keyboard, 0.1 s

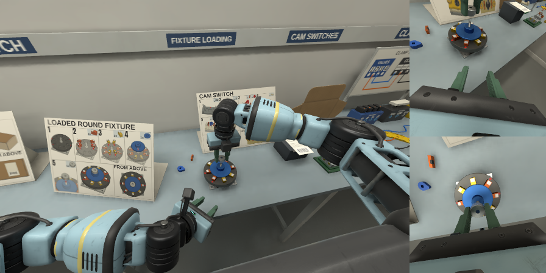R 67 456 410, 1 100 -1, 98 0 21, 30. L 10 498 241, 47 57 68, 82 0 -57, 42. Base. Head -12 40. Camera 574, 0 64 77, 100 0 0

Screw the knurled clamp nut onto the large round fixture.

R> f2 x30
